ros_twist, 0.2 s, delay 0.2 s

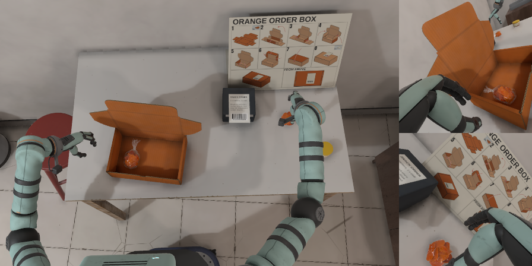R 647 -468 105, 0 0 -100, 100 -6 0, 76, tips 12 -5 105, 17 84 105, 4 84 106. L 515 235 157, -10 -25 -96, -78 62 -8, 33, tips 13 -17 104, 18 -62 106, 4 -62 105. Base. Camera 130 -151 1326, 34 1 -94, -4 -100 -3

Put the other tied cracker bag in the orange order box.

right_twist: {linear: {x: 0.006, y: -0.013, z: -0.011}, angular: {x: 0.01, y: 0.01, z: 0.00}}
right_gripper: {position: 0.076}
right_thumb: {thumb_x: 0.000, thumb_y: 0.000, thumb_z: 0.000}
right_index: {index_x: 0.000, index_y: 0.000, index_z: 0.000}
right_middle: {middle_x: 0.000, middle_y: 0.000, middle_z: 0.000}
left_twist: {linear: {x: 0.006, y: -0.013, z: 0.000}, angular: {x: 0.01, y: 0.01, z: 0.00}}
left_gripper: {position: 0.033}
left_thumb: {thumb_x: 0.000, thumb_y: 0.000, thumb_z: 0.000}
left_index: {index_x: 0.000, index_y: 0.000, index_z: 0.000}
left_middle: {middle_x: 0.000, middle_y: 0.000, middle_z: 0.000}
cmd_vel: {linear: {x: 0.001, y: -0.002}, angular: {z: 0.00}}
